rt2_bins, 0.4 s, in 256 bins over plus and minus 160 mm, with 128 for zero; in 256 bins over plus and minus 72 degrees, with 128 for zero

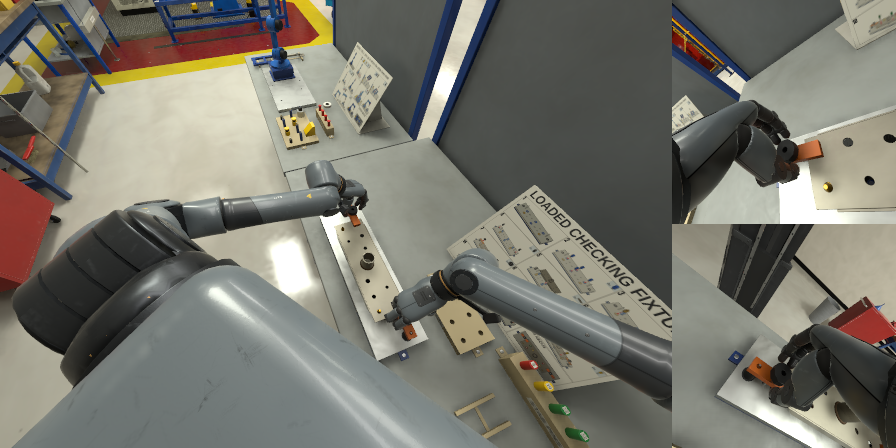R 322 -33 95, 1 1 -100, -80 60 0, 41, tips 16 18 123, 26 75 124, 6 75 124, -13 40 66. L 535 258 95, -1 0 -100, -95 31 1, 41, tips 17 -18 123, 26 -75 125, 6 -75 124, -13 -40 66. Base. Camera 108 39 728, 46 31 -83, 56 -83 0

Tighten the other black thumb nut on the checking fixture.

0 127 128 128 129 128 205 148 128 128 128 128 128 128 128 128 128 128 128 128 128 128 128 127 128 201 147 128 128 128 128 128 128 128 128 128 128 128 128 128 128 128
